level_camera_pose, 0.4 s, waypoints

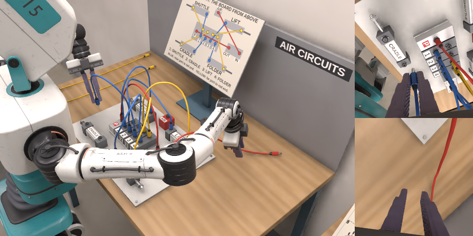R 225 898 903, 28 93 25, 23 -32 92, 27. L -311 820 1101, 26 87 -42, 92 -10 37, 14. Base. Camera 1000, 0 64 77, 100 0 0
R556725476528593525523468592027 L422705525526587458592490537014 B500500500

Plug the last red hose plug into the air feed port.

R567727482548585522502473596027 L423718511530578445588499548000
